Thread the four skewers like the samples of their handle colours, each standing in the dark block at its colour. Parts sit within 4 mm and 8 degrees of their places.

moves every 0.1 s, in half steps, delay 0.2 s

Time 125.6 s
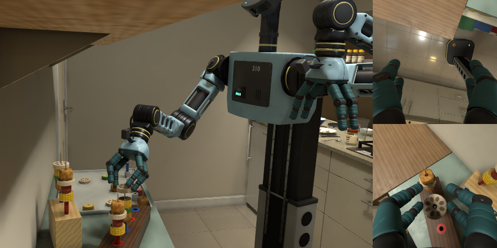C510 R459597493478577440406500534039t519472631i519527631m481528631r481472631e498571596 L575536448500600500450500587112t519566631i519434631m481434631r481566631e642512468

Rm500487497
Rr500512497
R500500504
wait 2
Rr500513497
Rm500486497
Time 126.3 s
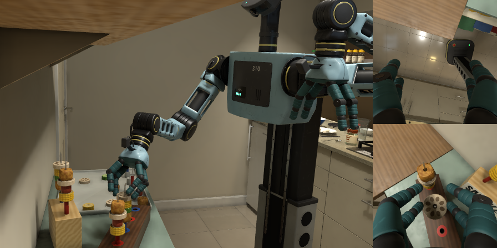C510 R459599493478577440406500534039t519472631i519527631m481529631r481472631e499572597 L575536448500600500450500587112t519566631i519434631m481434631r481566631e642512468

hold
R500496504m500486496
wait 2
Rm500486496
hold
Rt500496500i500504500m500489497r500510497
Rt500492500i500509500m500495498r500504498
Ri500508500m500496498r500503498
Rm500497499r500502499
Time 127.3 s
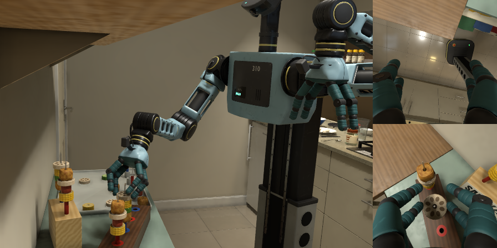C510 R459599493478577440406500534042t519471631i519528631m481528631r481471631e498571597 L575536448500600500450500587112t519566631i519434631m481434631r481566631e642512468

Rm500498499r500502499
Rm500500499r500501500
Rm500501500r500499500
Rm500502500
R502498504m500502501r500498501
